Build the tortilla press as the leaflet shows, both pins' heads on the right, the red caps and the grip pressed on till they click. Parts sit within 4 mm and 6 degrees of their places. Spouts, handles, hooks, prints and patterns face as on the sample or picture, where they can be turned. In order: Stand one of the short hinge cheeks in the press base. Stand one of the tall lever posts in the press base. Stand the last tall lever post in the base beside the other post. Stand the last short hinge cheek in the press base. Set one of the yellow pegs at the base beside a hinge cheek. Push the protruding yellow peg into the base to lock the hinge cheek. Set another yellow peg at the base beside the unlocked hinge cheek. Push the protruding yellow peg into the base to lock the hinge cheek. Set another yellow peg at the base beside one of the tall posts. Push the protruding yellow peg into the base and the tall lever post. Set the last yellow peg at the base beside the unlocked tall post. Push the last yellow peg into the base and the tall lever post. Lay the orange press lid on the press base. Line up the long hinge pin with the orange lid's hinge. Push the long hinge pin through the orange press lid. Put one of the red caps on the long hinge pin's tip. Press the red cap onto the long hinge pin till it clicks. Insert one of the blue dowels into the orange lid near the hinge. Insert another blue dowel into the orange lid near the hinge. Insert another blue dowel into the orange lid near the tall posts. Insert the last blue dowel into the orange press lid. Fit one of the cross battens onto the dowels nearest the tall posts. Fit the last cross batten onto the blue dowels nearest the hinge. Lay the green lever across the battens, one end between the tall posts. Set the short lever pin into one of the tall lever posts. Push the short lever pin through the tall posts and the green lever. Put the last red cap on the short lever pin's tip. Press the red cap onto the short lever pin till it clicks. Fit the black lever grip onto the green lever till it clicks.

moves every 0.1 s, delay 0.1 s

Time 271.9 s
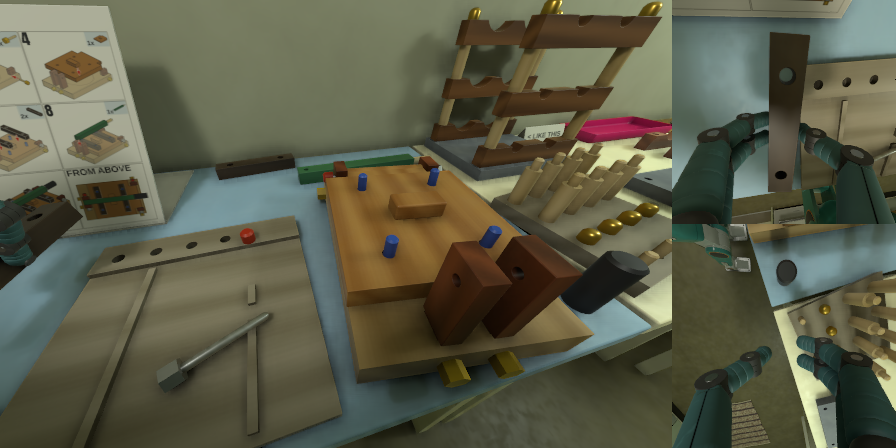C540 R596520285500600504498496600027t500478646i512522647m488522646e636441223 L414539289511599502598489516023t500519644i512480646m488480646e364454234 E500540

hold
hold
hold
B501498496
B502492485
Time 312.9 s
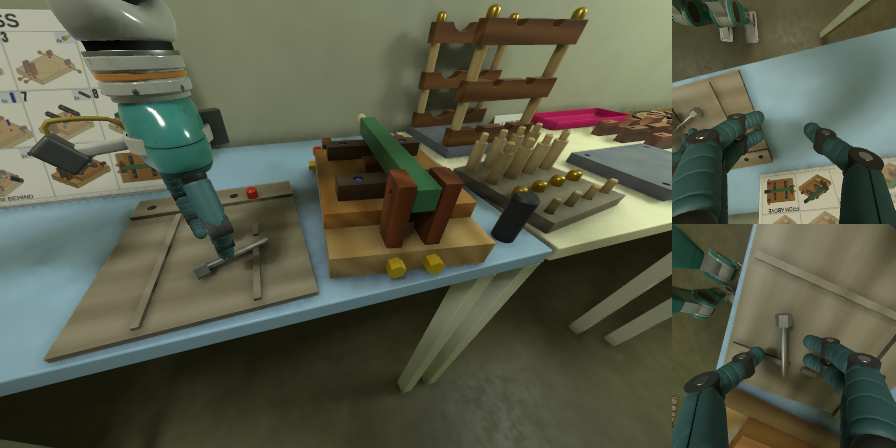C540 R465545303502600496436504576042t500470645i512529647m488529646e532463287 L405520284500600504400500501044t500531645i512470647m488470647e363444222 E500540

R501510500500503500500t500507499i500494499m500494499
R500510500501502500500t500504500i500495500m500495500
R500509499m500495500
R500508499500501500500t500503501i500496501m500496501
R500507499t500504500i500497500m500496500
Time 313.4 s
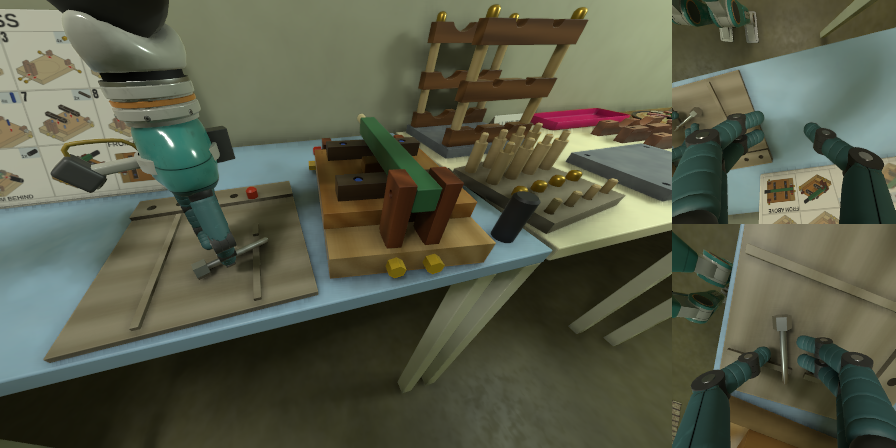C540 R466551302502600497439504579026t500478645i512520647m488521647e531466287 L405520284500600504400500501044t500531645i512470647m488470647e363444222 E500540

R500507500t500506498i500495498m500495498
R500507500t500502500i500499500m500498500
R500507500t500504499i500495499m500496499
R500504500t500509497i500492498m500493498
Rt500499501i500502501m500502501
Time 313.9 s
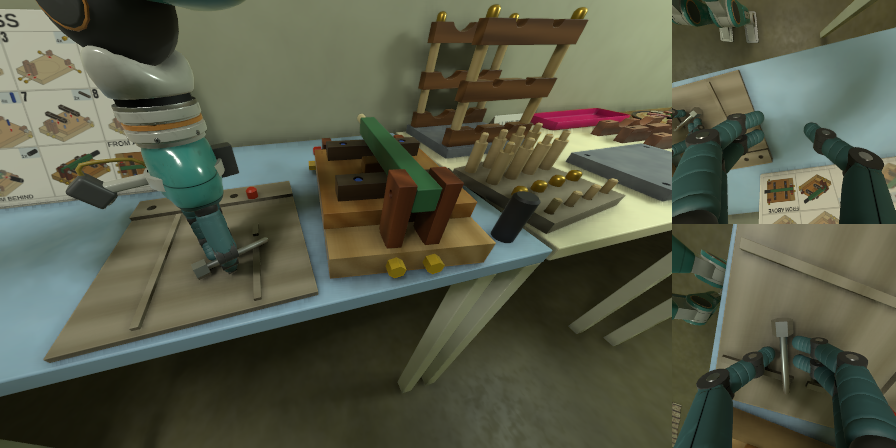C540 R466554303502600497439504579013t500484644i512514645m488515645e531468286 L405520284500600504400500501044t500531645i512470647m488470647e363444222 E500540

hold
Ri500507502m500506503
Rt500502501i500500502m500501502
Rt500504500i500498501m500499501
Rt500505500m500498501
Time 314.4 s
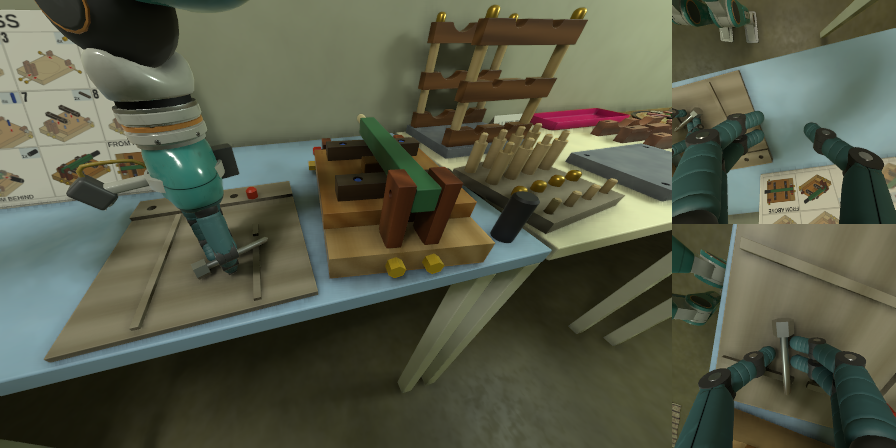C540 R466553302502600497439504579014t500483646i512514646m488514646e531468286 L405520284500600504400500501044t500531645i512470647m488470647e363444222 E500540

Rt500505500i500496501m500497501
Rt500505500
Rt500505500i500496501m500497501
Rt500500499i500495500m500499500
Rt500506497i500495498m500496498
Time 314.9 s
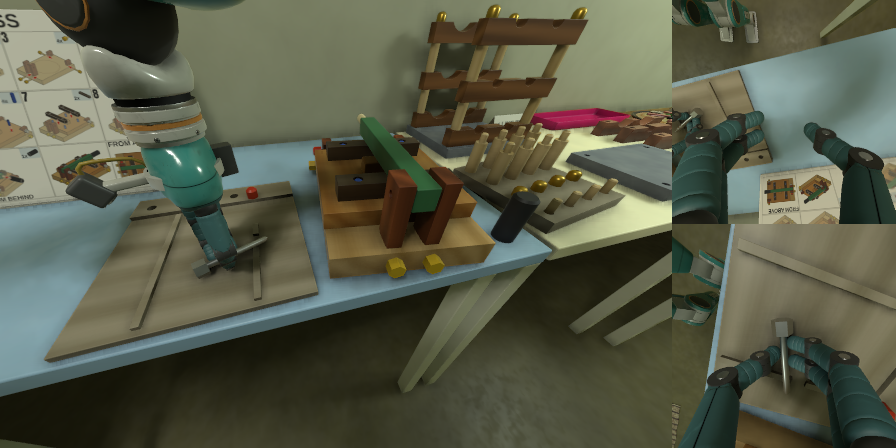C540 R465553303502600497439503580006t500488646i512511647m488511647e531468286 L405520284500600504400500501044t500531645i512470647m488470647e363444222 E500540

Rt500513494i500490496m500491496
Rt500519491i500487494m500487494
hold
hold
R501490499
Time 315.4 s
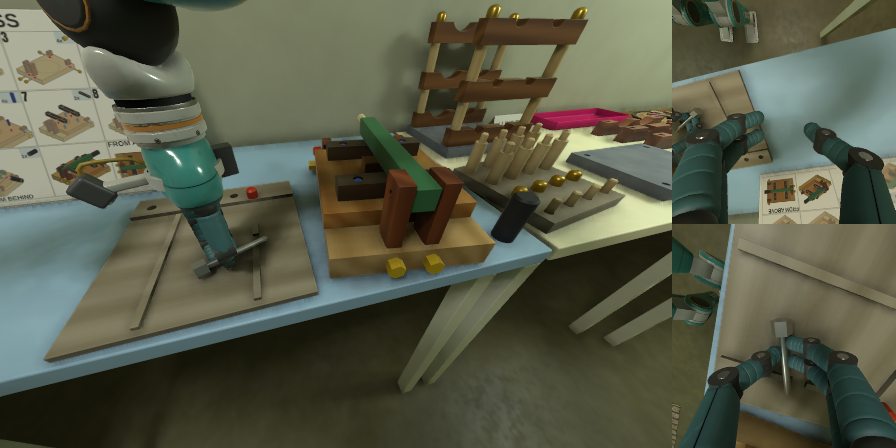C540 R465553303502600497439503580003t500490645i512510646m488510646e531468286 L405520284500600504400500501044t500531645i512470647m488470647e363444222 E500540

R501475499500498500500e503481502
R501456501500490500500e506469502
R502445501500482500500e508466502
R505440501500475501500e512466502
R511441502500469501500e518468502
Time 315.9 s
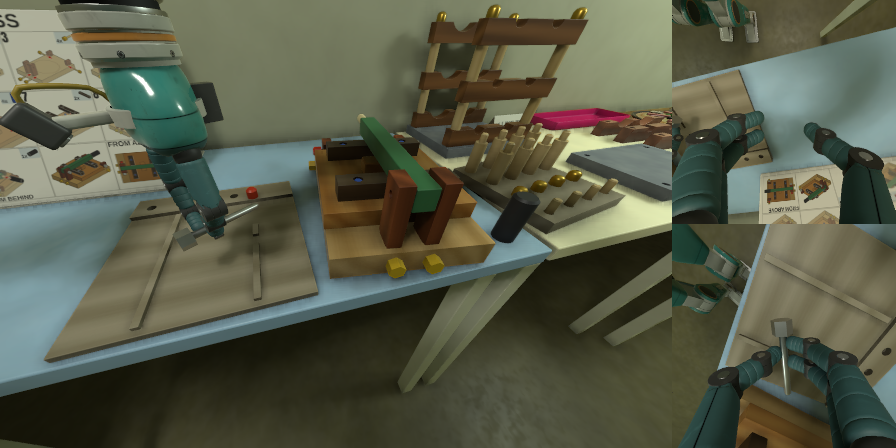C540 R466533302502600498425503567003t500490645i512510646m488510646e536453288 L405520284500600504400500501044t500531645i512470647m488470647e363444222 E500540

R529453503499464501500e533474504
R547469504499461501500
R557484506500458501500
R560495506500457500500
R559499505500457500500e556500498
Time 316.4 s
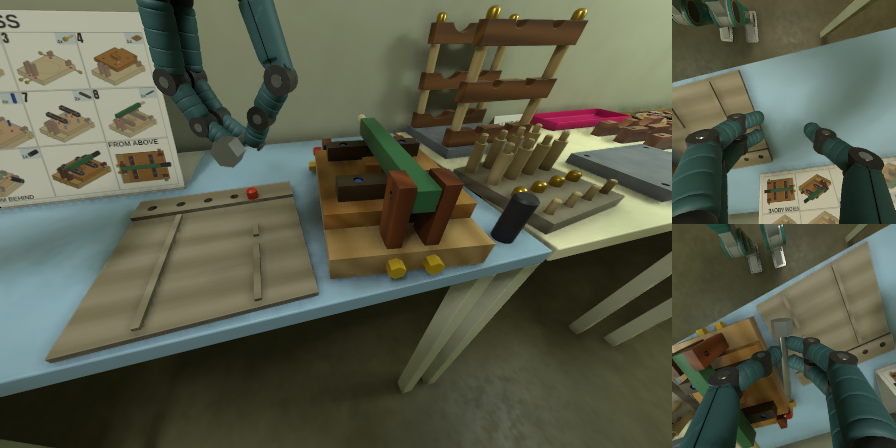C540 R488515304502600499400502501003t500490645i512510646m488510646e562445290 L405520284500600504400500501044t500531645i512470647m488470647e363444222 E500540

R558500505500456500500e555500494
R559500505499456500500e554502490
R559500506499457500500e553503486
R560500506500457500500e552502481
R561501506500457500500e551502477
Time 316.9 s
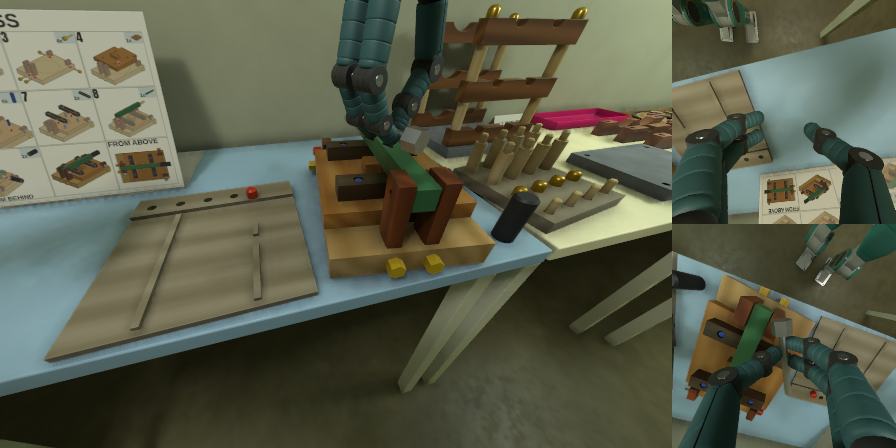C540 R520515307502600500431501428003t500490645i512510646m488510646e592446283 L405520284500600504400500501044t500531645i512470647m488470647e363444222 E500540

R562501506500459499500e548502474
R560505505500462499500e544504472
R550520504500466499500e534510477
R535534503500471499500e521515486
R513537501499481500500
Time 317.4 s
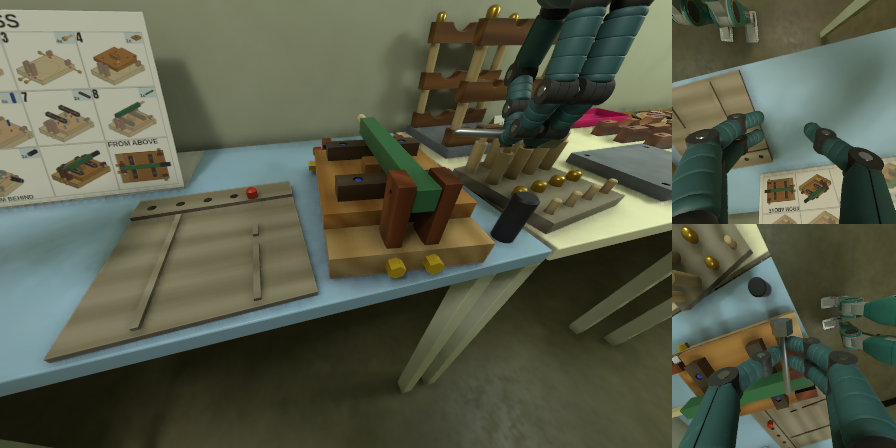C540 R552523309502600501499501400003t500490645i512510646m488510646e613450270 L405520284500600504400500501044t500531645i512470647m488470647e363444222 E500540

R494529500500490500500
R491517499
R496505499500499500500
hold
R500500500
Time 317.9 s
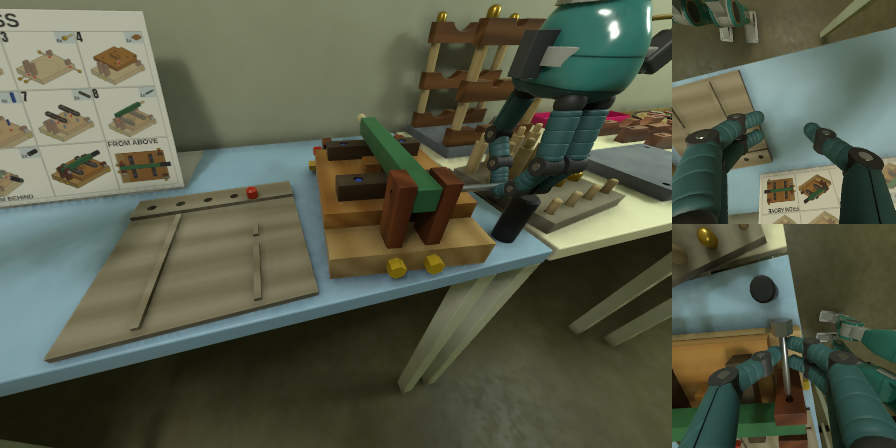C540 R551531309502600501508500400003t500490645i512510646m488510646e611454272 L405520284500600504400500501044t500531645i512470647m488470647e363444222 E500540

R499500500
R496500499500500499500
R492500498
R490500498
R491500499
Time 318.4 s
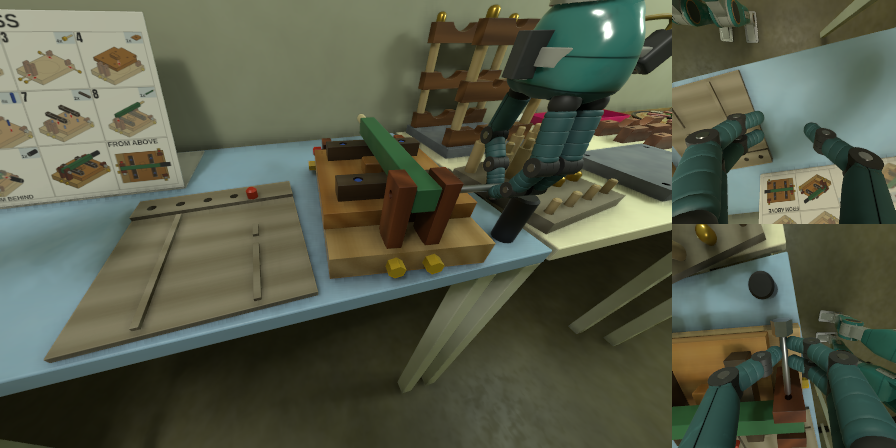C540 R548531308503600501508500400003t500490645i512510646m488510646e610455274 L405520284500600504400500501044t500531645i512470647m488470647e363444222 E500540

R492500499
R492500499
R491500499
R491500498
R490500498
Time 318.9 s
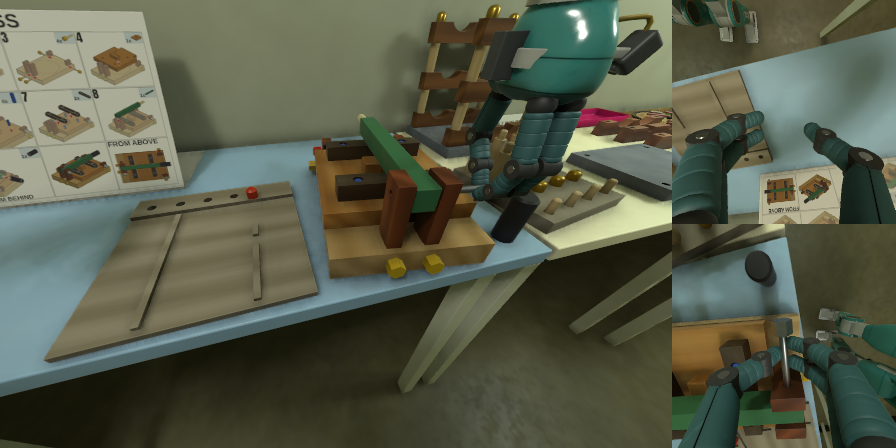C540 R544531308503600501508500400003t500490645i512510646m488510646e606456276 L405520284500600504400500501044t500531645i512470647m488470647e363444222 E500540

R490500498
R493500499
hold
hold
Rt500516492i500486494
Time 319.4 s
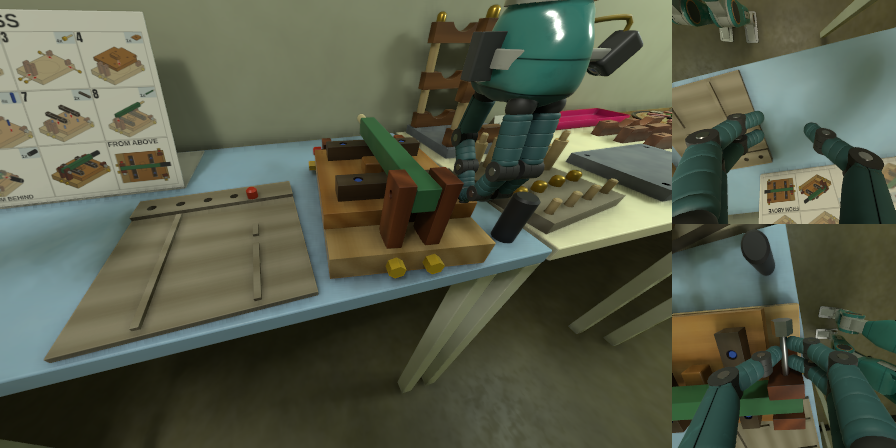C540 R540532307503600501508500400003t500490645i512510646m488510646e604456278 L405520284500600504400500501044t500531645i512470647m488470647e363444222 E500540

Rt500512494i500490495m500490496
Rt500504498i500496499m500497499
Rt500499500i500501500m500501500
Rt500498500i500502500m500502500
Rt500497500i500504500m500503500
Rt500496500i500504500m500504500
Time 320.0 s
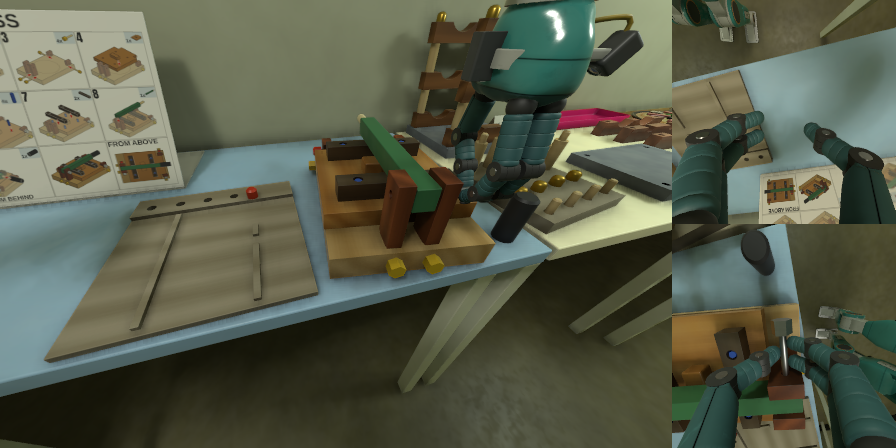C540 R540532307503600501508500400009t500487645i512512646m488513646e604456278 L405520284500600504400500501044t500531645i512470647m488470647e363444222 E500540

Rt500491500i500509500m500509500
Ri500508500
Rt500494500m500506501
hold
hold
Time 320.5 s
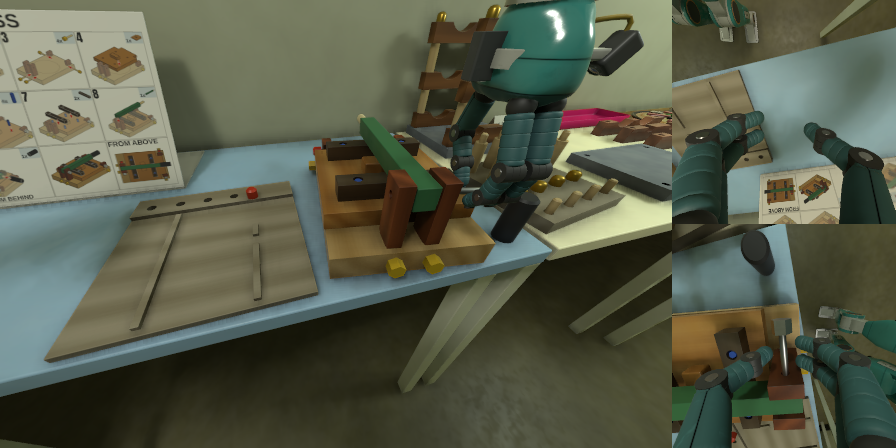C540 R540531307503600501508500400026t500478645i512521647m488521647e604456278 L405520284500600504400500501044t500531645i512470647m488470647e363444222 E500540

hold
R501499500
R504492501
R510486502
R518490503
R526497503
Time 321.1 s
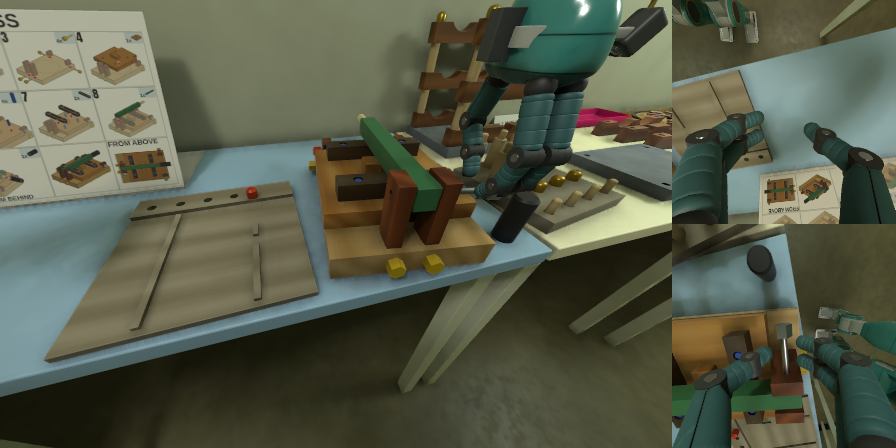C540 R545528308503600501508501400027t500478645i512521647m488522647e608454275 L405520284500600504400500501044t500531645i512470647m488470647e363444222 E500540

R529500504e517495485
R527501506e515495487
R517505511500499502500
R506511515499497504500
R497508513500498506500
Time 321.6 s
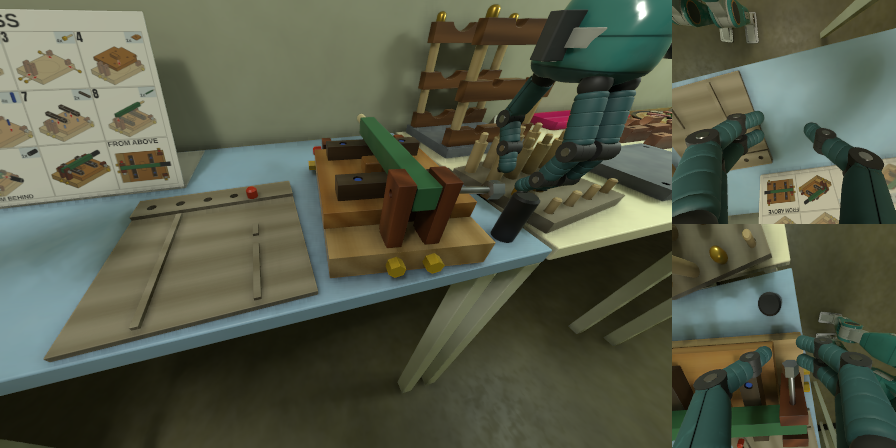C540 R555530313498600500511500401027t500478645i512521647m488522647e614454270 L405520284500600504400500501044t500531645i512470647m488470647e363444222 E500540

R491506507499499508500
R486503501499499509500
R482501498499500509500
R480501497499500509500
R481502498499500509500
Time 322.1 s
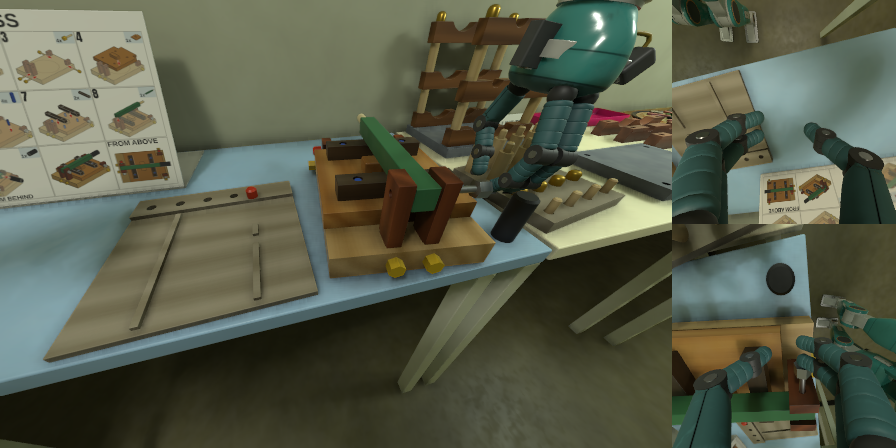C540 R546531313482598498511500401027t500478645i512521647m488522647e614458270 L405520284500600504400500501044t500531645i512470647m488470647e363444222 E500540

R484501498499500508500
R487501498500500506500
R492500498500500503500
hold
hold
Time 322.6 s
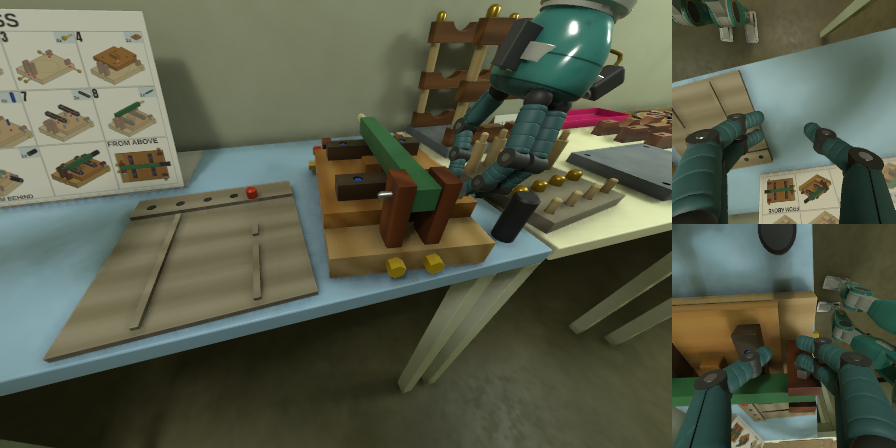C540 R542532313475597498511500401026t500478645i512521647m488521647e614460270 L405520284500600504400500501044t500531645i512470647m488470647e363444222 E500540

hold
L508505509501498498500t500492500i500508500m500506500
L516509520501494495500t500490500i500510500
L524513531501485488500t500495500i500505500
R500500501 L528516537501477480500t500496500i500505500m500506500
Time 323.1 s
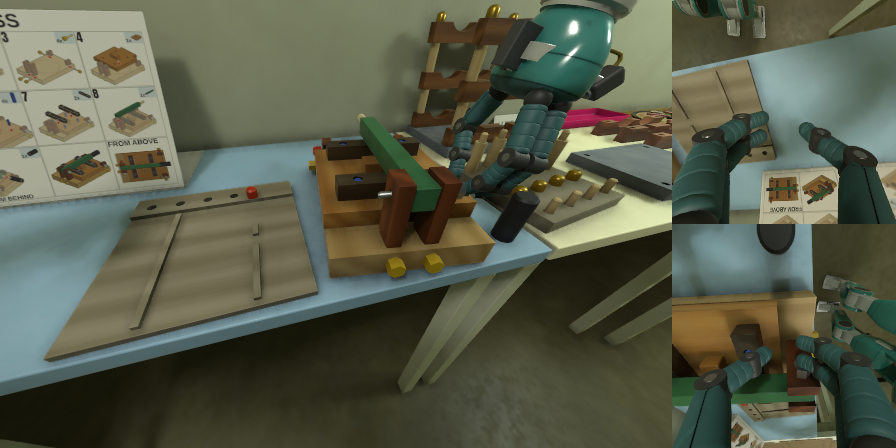C540 R542532313475597498511500401026t500478645i512521647m488521647e614460270 L411523292509599506401509490030t500523645i512478647m488475647e363451229 E500540

L528517536500472475500i500501500m500502500
L526515533498470473500t500495499i500504499m500504499
Rm500501499 L524514531495471471500t500499500i500501500m500502500e502520510
L522514530492473471500t500496499i500504499m500504499
L522514530489474471500t500501500i500500501m500501500
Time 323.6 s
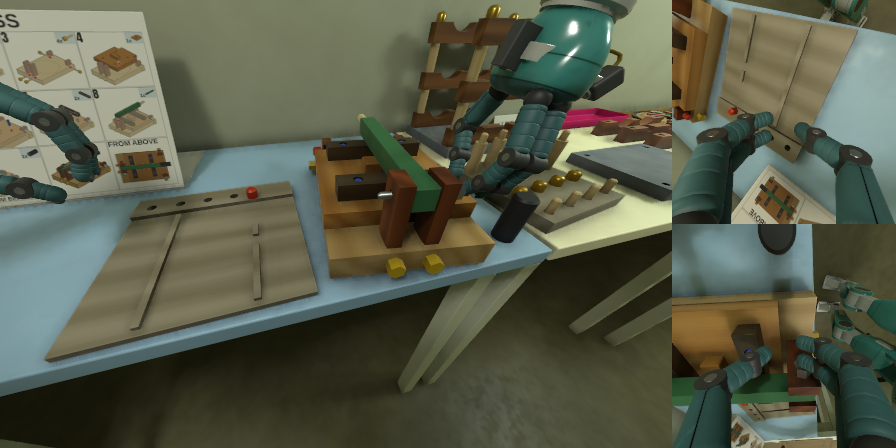C540 R542532313475597498511501401027t500478645i512521647m488522646e614460270 L426532311551584516436550442023t500520645i512480646m488480647e364464237 E500540

L523516529487476470500
L523515531485478469500
Rm500500501 L525516532483480470500
L530519534482483471500
L533521534483486473500
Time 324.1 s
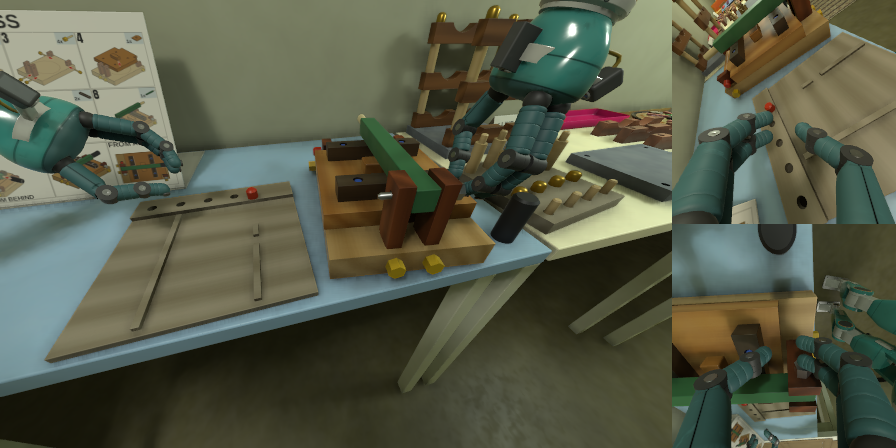C540 R542532313475597498511500401027t500478645i512521647m488522646e614460270 L441540328583551522495546411024t500521645i512480647m488480646e373489247 E500540

L530521525489492482500
L524518515495496492500
L513510507
Rm500499500
L500500500500500500500
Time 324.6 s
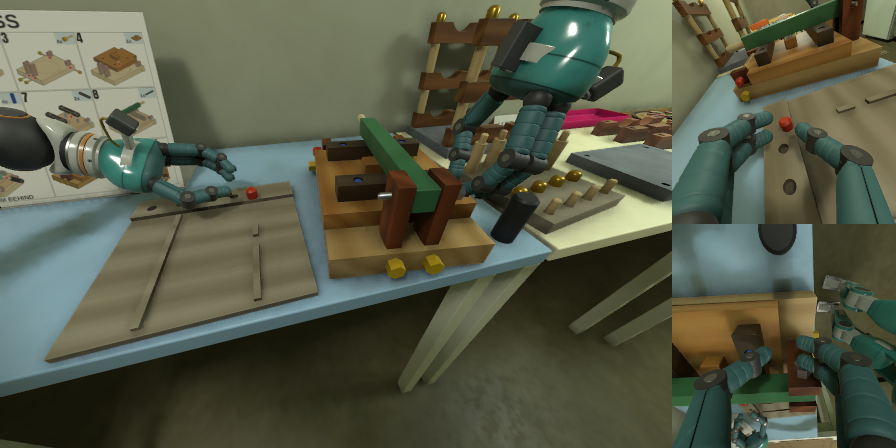C540 R542532313475597498511501401027t500478645i512521647m488522647e614460270 L451547336589538524510535407024t500521645i512480647m488480646e382500254 E500540

hold
hold
L507502502
L514505503
L518506504
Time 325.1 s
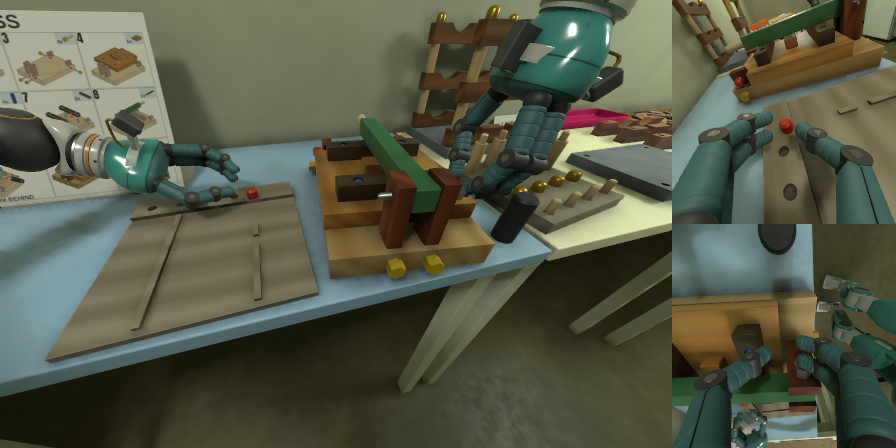C540 R542532313475597498511500401027t500478645i512521647m488521647e614460270 L454548336589538524510535407024t500521645i512480647m488480646e384501255 E500540

L518506504501500501500
L513509503
L506511501
hold
L500502500
